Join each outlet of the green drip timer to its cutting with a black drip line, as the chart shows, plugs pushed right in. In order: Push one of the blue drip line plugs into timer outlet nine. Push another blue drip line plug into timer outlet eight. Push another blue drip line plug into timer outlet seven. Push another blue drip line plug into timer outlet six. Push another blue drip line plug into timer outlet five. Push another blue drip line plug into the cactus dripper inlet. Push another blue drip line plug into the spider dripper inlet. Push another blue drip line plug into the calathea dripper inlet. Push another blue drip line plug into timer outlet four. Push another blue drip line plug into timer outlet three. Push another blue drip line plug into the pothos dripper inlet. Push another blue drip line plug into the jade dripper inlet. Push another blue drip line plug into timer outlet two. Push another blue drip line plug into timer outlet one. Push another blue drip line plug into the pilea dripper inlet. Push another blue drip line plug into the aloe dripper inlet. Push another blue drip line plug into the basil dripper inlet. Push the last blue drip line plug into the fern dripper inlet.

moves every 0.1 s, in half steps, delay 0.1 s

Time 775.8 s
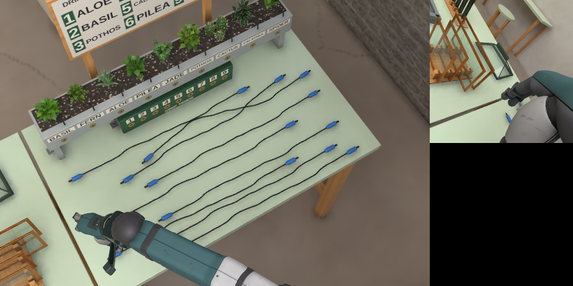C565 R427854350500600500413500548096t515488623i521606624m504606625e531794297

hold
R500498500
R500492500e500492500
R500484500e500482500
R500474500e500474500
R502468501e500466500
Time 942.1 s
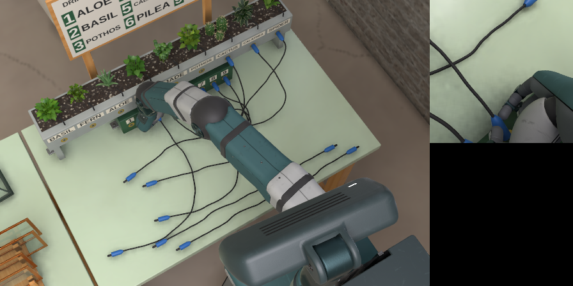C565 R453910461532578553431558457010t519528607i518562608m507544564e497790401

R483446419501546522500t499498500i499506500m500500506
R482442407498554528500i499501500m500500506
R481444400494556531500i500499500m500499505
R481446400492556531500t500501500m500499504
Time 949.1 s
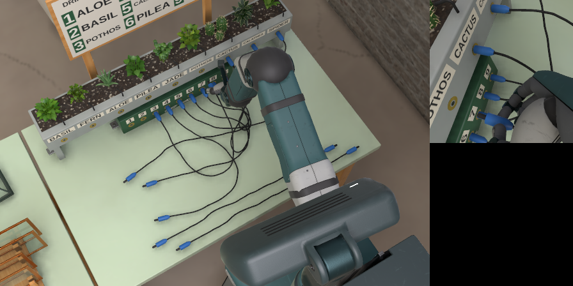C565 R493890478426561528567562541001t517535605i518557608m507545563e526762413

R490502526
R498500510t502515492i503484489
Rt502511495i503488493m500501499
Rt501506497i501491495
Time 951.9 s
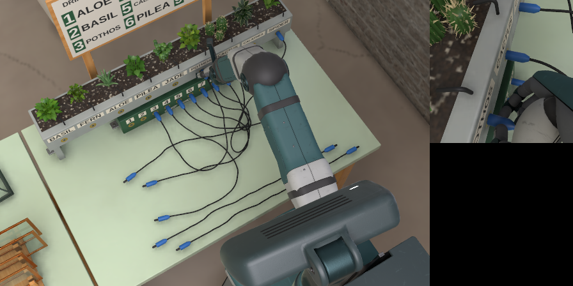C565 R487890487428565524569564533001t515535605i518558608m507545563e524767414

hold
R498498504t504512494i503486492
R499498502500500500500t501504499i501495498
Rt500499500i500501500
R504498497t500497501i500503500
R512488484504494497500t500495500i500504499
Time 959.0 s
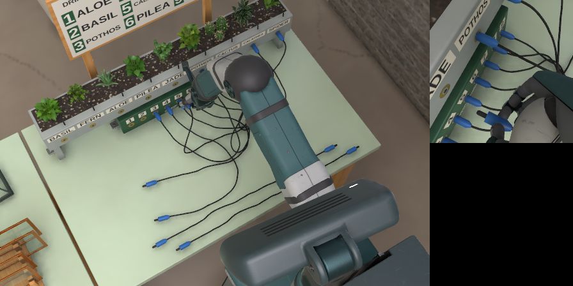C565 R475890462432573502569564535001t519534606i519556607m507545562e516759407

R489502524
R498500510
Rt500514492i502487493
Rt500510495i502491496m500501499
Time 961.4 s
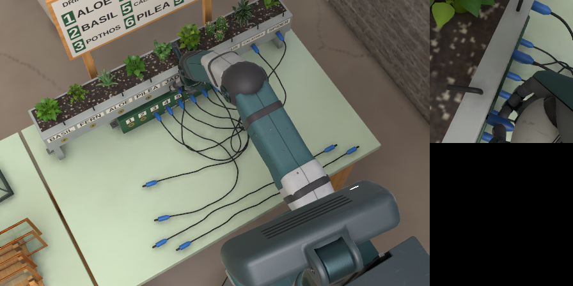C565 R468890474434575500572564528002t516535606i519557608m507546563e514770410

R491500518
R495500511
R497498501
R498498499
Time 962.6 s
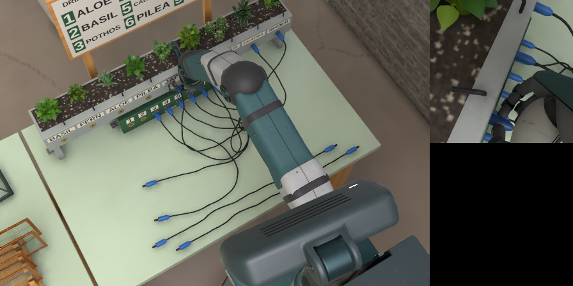C565 R468890475433575501572564528004t517533606i519560608m507546563e514769410

R573458481515464496500t500495500m500498507
R599452474521452492500i499504500m500498507
R612456469526446488500m500499507
R617462467527446484500
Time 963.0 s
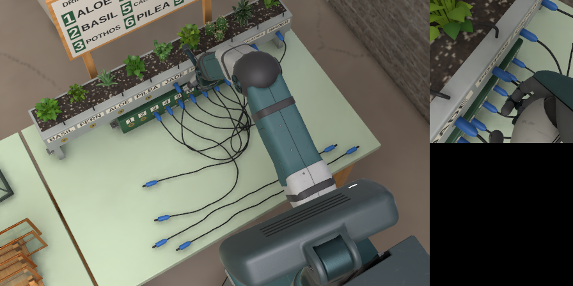C565 R482883471437577493564557552014t517526606i518568607m507544569e522756408

R620474466527446480500
R621486464526448477500
R622500462525452474500
R621510464525454470500
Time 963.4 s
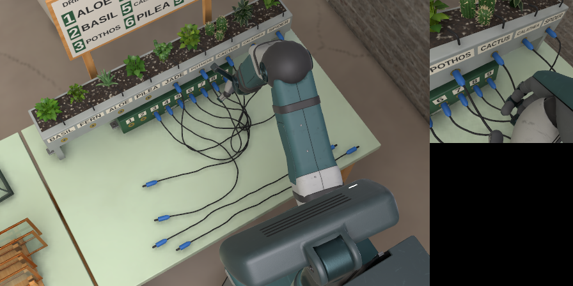C565 R508877463452587488544536582014t517526606i518567607m507543574e535744405

R621520464524456467500
R620526462523460465500
R616532460522462464500
R615536462519464460500
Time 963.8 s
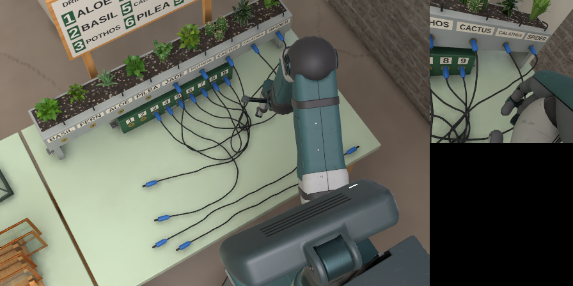C565 R533881455476597493520512597014t517526606i518567607m507543574e546742406

R617542462518466458500
R617546462517468455500
R615550463515470454500
R610556464512472451500
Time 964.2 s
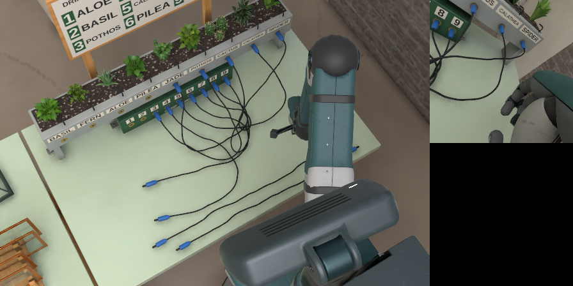C565 R561890446511599505493495600014t517526606i518567607m507543574e562753413

R601562468511472450500
R590564474508474451500
R566562482504478460500
R543556489501482470500
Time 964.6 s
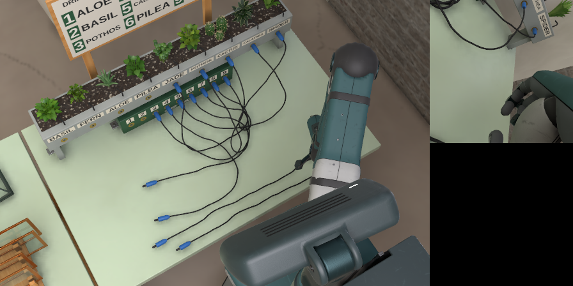C565 R582903440542589517472495596014t517526606i518567607m507543574e575770419

R520534494501490483500
R508512497501496494500
hold
hold
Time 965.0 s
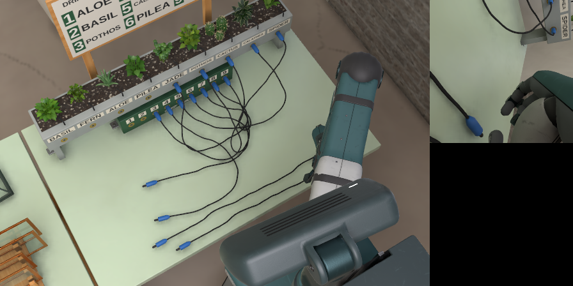C565 R586909439550584520466498594014t517526606i518567607m507543574e577776420

R504528502
R506556501500502500500
R504558500
R502542501
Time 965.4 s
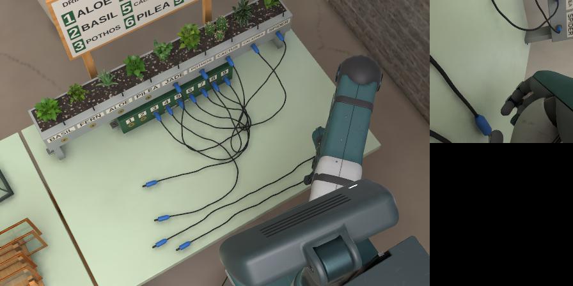C565 R587916439551584519467498594014t517526606i518567607m507543574e578785421

R500522500
hold
hold
Rt501505501i500496501
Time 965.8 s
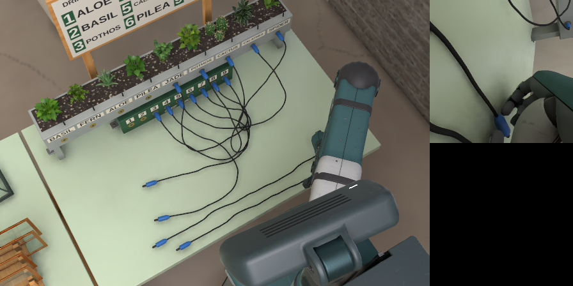C565 R587920440551584520467498594014t516527606i518567607m507543574e578788421

hold
hold
Ri500495500
Ri501495500
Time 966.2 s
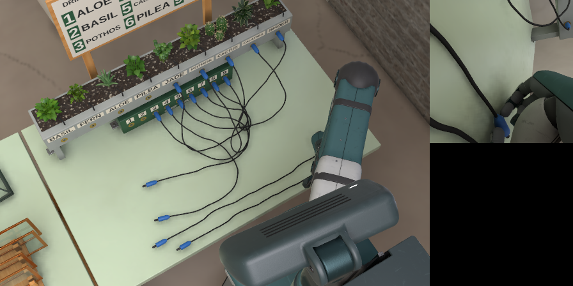C565 R587920440550584520467498594008t517531607i518565608m507543574e578787421

Rt501502500i501495500
Rt501497500i501495500
hold
Ri500496500
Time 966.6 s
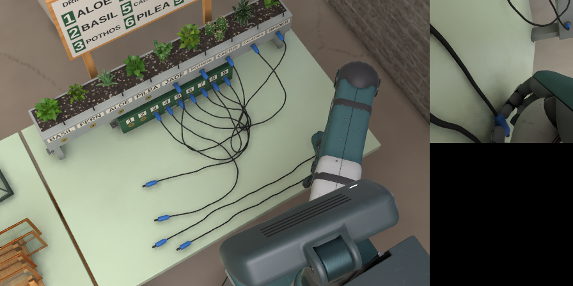C565 R587920440550584520467498594005t517531606i518559607m507543574e578787421

R502504496i500496501
Ri500496501
Ri500496501
Rt501507498i501495498m500500499
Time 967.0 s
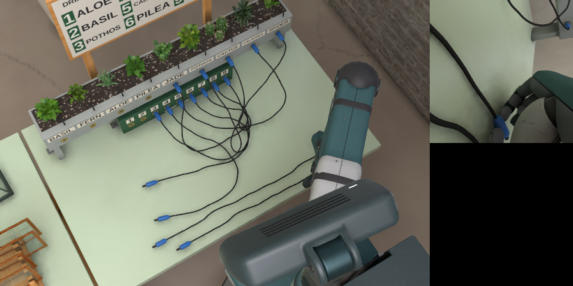C565 R587920440551584520467498594006t517529606i519556607m507543574e578787421

Rt501514495i502490494m500500497
R501500498t502520491i503485490
R496480498499498497500i504483490m500500497
R493452501495492496500t502518491i504482489m500500497
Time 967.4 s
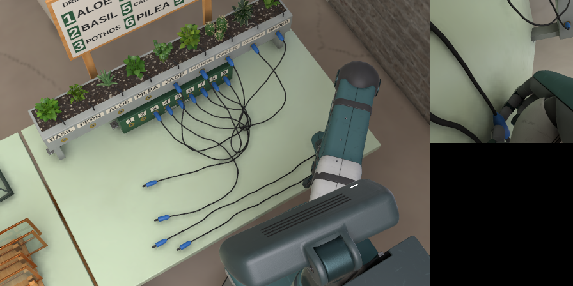C565 R587919439551584519467498594002t518533606i519556608m507543571e578787421

R479420503489482490500t502514493i503485491m500500497
R463400503483472485500t501510495i502488493m500500497
R446396501478460481500t501508496i502490494m500500497
R436404501475452477500t501510494i501488492m500500497
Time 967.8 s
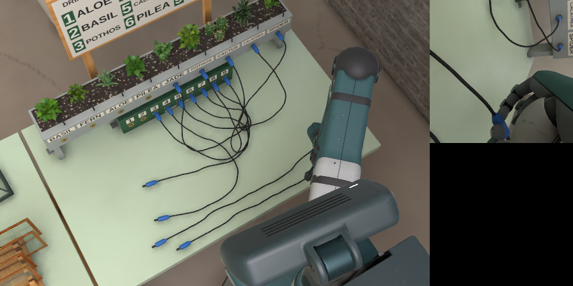C565 R580899440555581521449512585001t517534606i523556609m507543567e570763417

R419422497477446478500t502511494i498487491m500500497
R405440495479444479500t502513493i502485490
R392458493481442480500t502515491i504483488m500501498
R384472492484442483500t502517490i504482487
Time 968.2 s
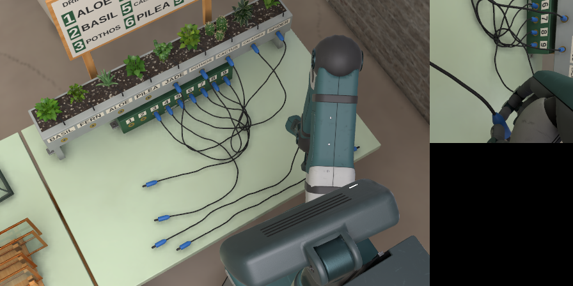C565 R561886440557576532424534556001t518534606i519557609m507544564e555746410

R377484488485442484500
R372492486487442485500m500501499
R373498482491444487500
R376502481494448490500
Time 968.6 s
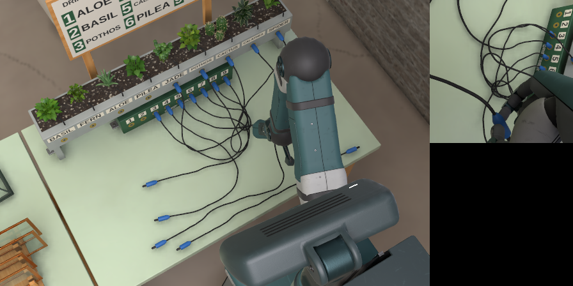C565 R539883439550573546414545522002t518534606i519557609m507545563e542742405

R380506479494454490500
R382510478494456493500
R384512474496460494500
R385514472498462495500
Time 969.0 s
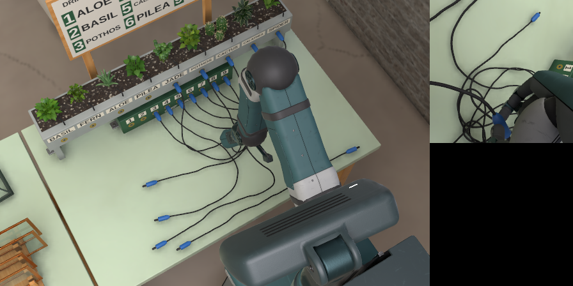C565 R513885435537572559415552489002t518534606i519557609m507545562e522743399

R386516470498464495500
R385520468497466496500
R381522470499468497500
R379528471501468498500
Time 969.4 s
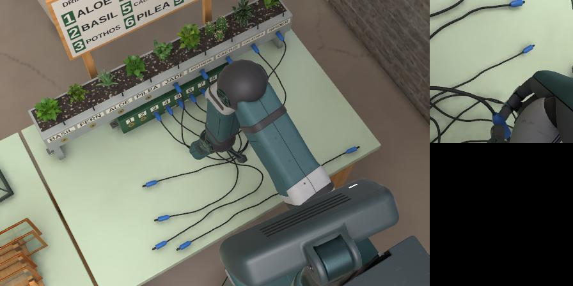C565 R492888431525572565422555470002t518534606i519557609m507545562e512746395

R374534480501472498500
R377544493499476497500
R391556519499484497500
R407568547
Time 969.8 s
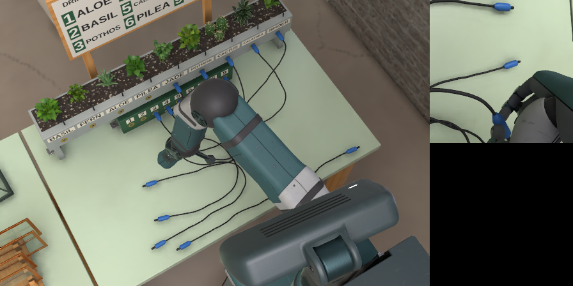C565 R464898431513572569431556455002t518534606i519557609m507545562e496759391

R425572571500502500500
R439568582501506503500
R451546576501506503500
R461522563
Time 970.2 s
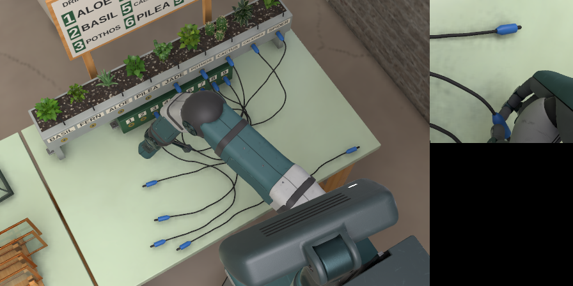C565 R452911445515572568430556456002t518534606i519557609m507545562e493775395

R473506543502502501500
R486502524
R495500511t502515491i504483488
Rt501511494i503486491
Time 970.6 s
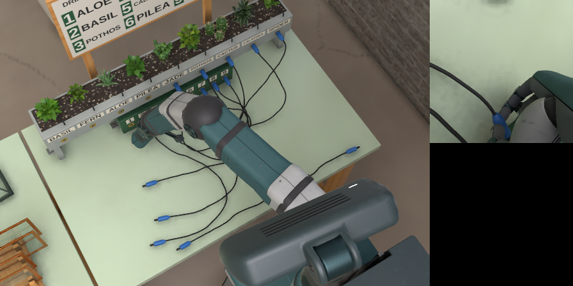C565 R447912453515571568429556457002t518534606i518557609m507545562e493784397

Rt501506497i502490494m500500499
hold
R500500500498502499500
R498500504494504495500m500500501
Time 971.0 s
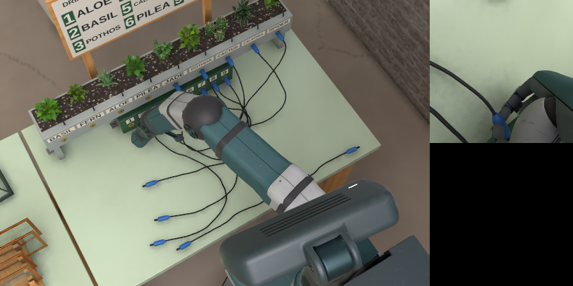C565 R447912453515571568429556457002t519534606i518557609m507545562e493784397

R496500509489504490500
R493500510488504488500
R492500507488504488500
R491500509493504492500
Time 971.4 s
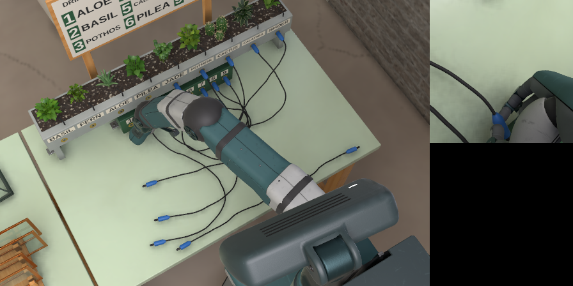C565 R446912454523576561432558454002t519533607i518556609m507545563e493788398

R492500512497502496500
R493500514
R494500513
R496500509
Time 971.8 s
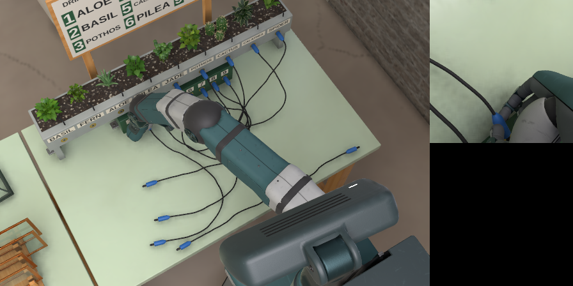C565 R445913457525576560433558454002t519533606i518557609m507545563e493792398

R497498505t500509495i503489493
R500498504t500510494i503487491
Rt499512493i501486490
Rt500514492i498485490
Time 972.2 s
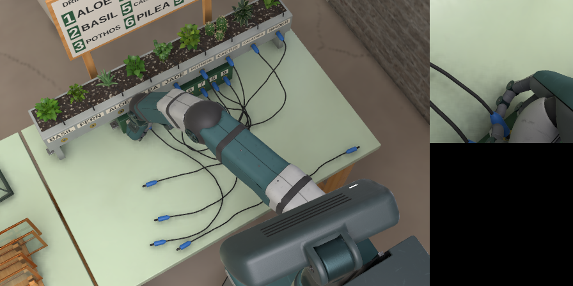C565 R445912457525576560433558454002t518534606i520556608m507545563e494792398

R496498505t501516491i502482488
R493498510
R491498515
R488498516
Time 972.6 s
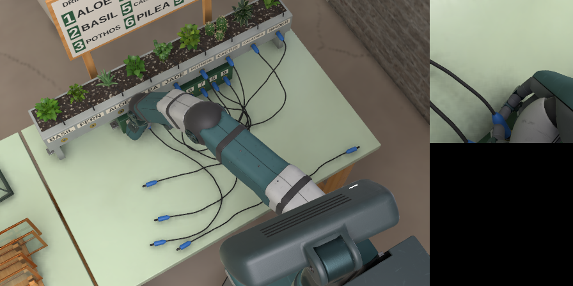C565 R445913458525576560433558454002t518534606i519556608m507545563e494793398

R489496519
R492494521
R494492522
R491496518
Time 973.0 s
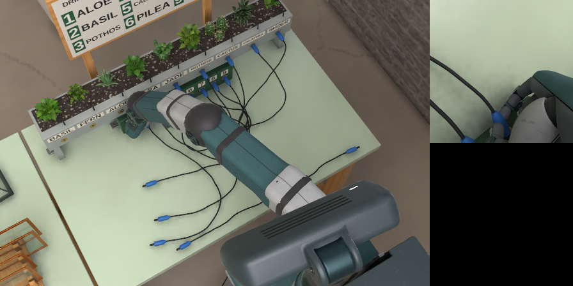C565 R444913459525576560433558454002t520534606i519557608m507545563e494795398

R490498511
R495498506
R499496502
hold
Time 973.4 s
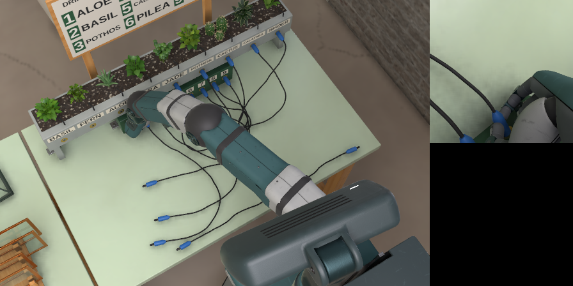C565 R444913460525576560433558454002t520534605i519557608m507545563e494796399

hold
R498498504t500514493i503484490
R498498504500500500500t500506497i501493496
R499498502t500499500i500501500
R501498498t500497500i500503500
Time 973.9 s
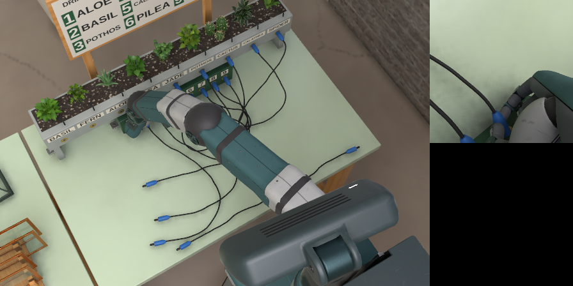C565 R444913459525576560433558454002t519534606i519557608m507545563e494795399

R500490487500498500500t500495501i500504500
R499478473500496500500t498486501i498515498m500499504
R503470461500496500500t497481506i497526505m500498507
R507470457500496500500t496484508i498520507m500498507
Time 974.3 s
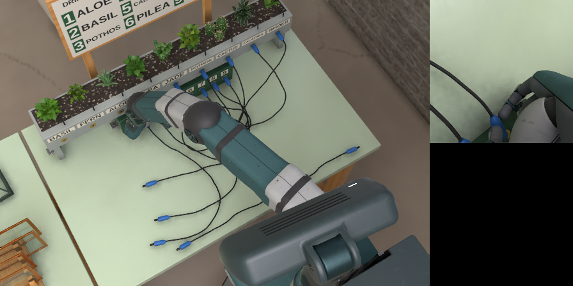C565 R444910457524576560434558453011t519528607i518563608m507545563e493790398

R512474457500496500500t496489507i498511506m499499507
R514476456500496500500i499503503
R519478456498496499500t498497502m500501504
R519484460498496499500
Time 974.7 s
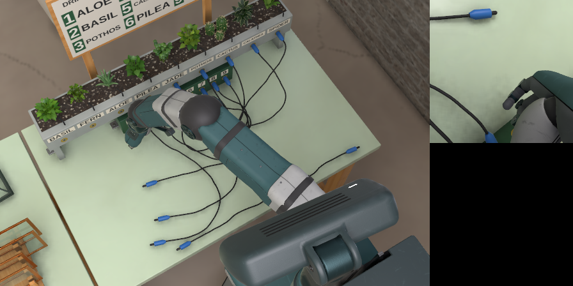C565 R445905448522576561435558451037t514511615i515584615m506543572e492779395

R513492477t501499500
R506498492
hold
hold
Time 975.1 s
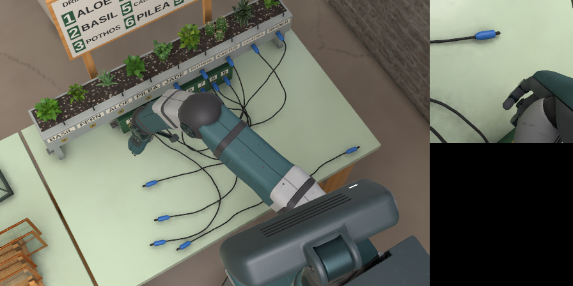C565 R448902442521576561436558450040t515509615i515584616m507544574e492773393

R529488500501508503500t502510492i502488491
R564474499501518507500t502513491
R598464500504526511500i501490493
R615460501505532513500t501507497i501493498
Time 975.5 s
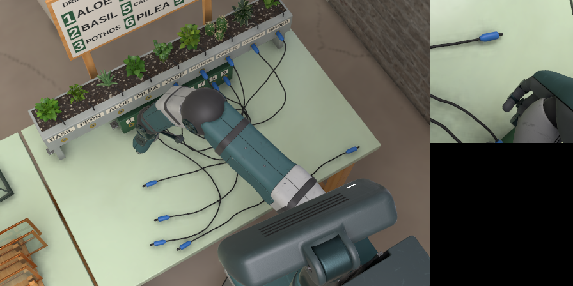C565 R457899442524576560430556456025t517519608i517573608m507544574e497764394

R622460500505536513500t500502499
R623462501505536513500t500501500
R627466503505538513500i500498500
R632470502505540513500t500503500
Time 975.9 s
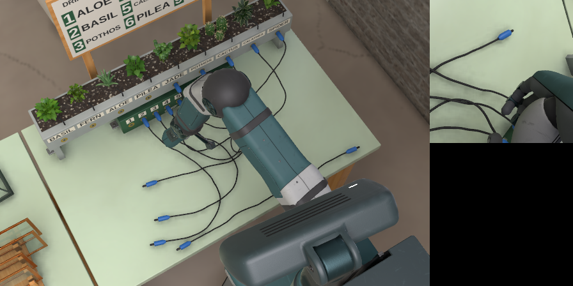C565 R482891441531577557416550478018t517523606i517568607m507544574e509751397

R632476502505542513500t500501500i499500500
R631480504506544512500t500503499i500497499m500500499
R633484505507544512500t500502500i500500501m499500500
R635488504507546512500t500503499i500497499m500500499
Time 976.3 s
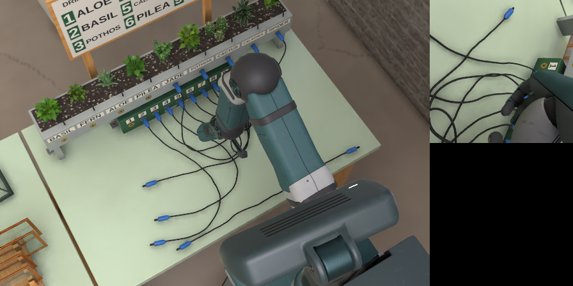C565 R505886440538578550409542504016t517525606i517567607m507544574e520745400

R638494503509548513500t501501501i500501501m500500501
R638502503509550513500i500501500
R636510502510550511500t500500501
R636516502510550511500
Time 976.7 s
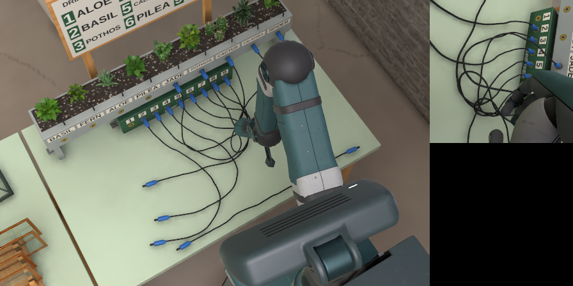C565 R533885439546579540413532538013t517527607i517566608m506544574e536744406

R636522502511552510500
R636528502513552510500
R633532503514550509500
R632534502514550509500
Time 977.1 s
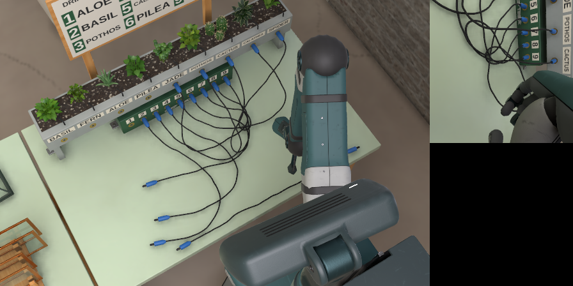C565 R563890439552581526434519573013t517527607i517567608m506544575e560753414

R628538501514548509500
R620542499514544507500
R608546500515540505500
R597548501514534504500
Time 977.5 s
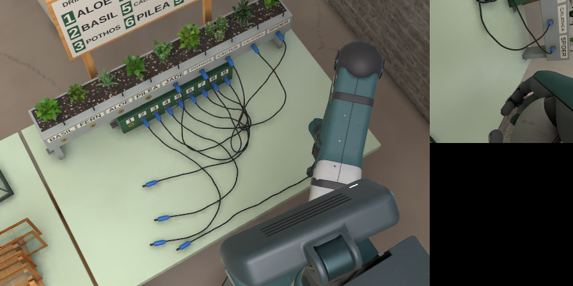C565 R585897438554582517458509590013t517527607i517567608m506544575e575761415

R577552501512528503500
R555552501510520502500
R529534500506512501500
R511514501
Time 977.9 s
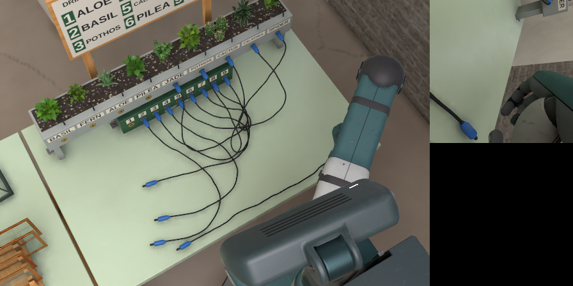C565 R601907438554583513477499597013t517527607i517567608m506544575e587774415

R501502498500500500500
R500500500
R502504501500500500500
R504530500500502500500
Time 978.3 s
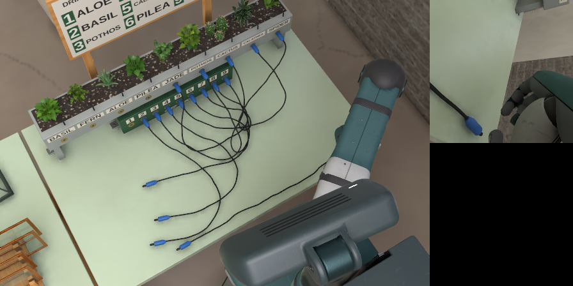C565 R602909438554583513479498598013t517527607i517567608m506544575e588776415

R507554499499504502500
R505556498
R503542499
R499522497
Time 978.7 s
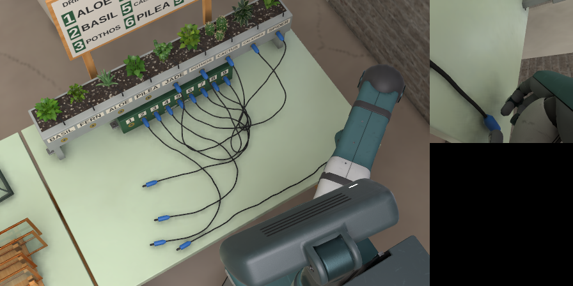C565 R604917438553584512481498598013t517527607i517567608m506544575e590784416

hold
Rt501499500
hold
Rt502505500i501495500
Rt501504501
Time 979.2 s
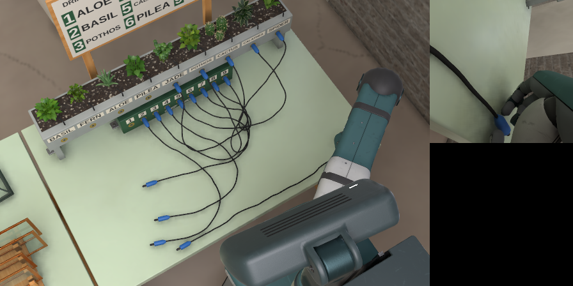C565 R604920438554584512481498598013t516527606i517567607m506544575e590787416

hold
Ri500496501
Rt501502500i500496501
Ri500496501
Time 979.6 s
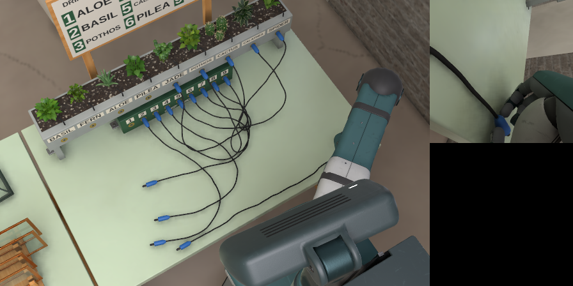C565 R604920438553584512481498598007t516531606i518562607m506544575e590787416

Rt501503500i501495500
R501504498t501503500
Rt501501499i501498499m500500499
Rt501508496i501492496m500500497
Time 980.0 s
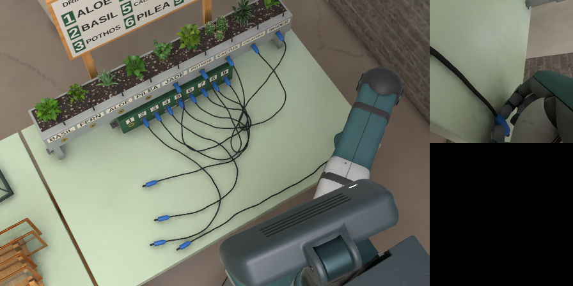C565 R604920438554584512481498598004t517533606i518560608m506544575e590787416

Rt502514492i503486491
Rt502516492i503484491m500500497
R501498498t502516492i504483491m500500497
R496478498498498499500m500500497
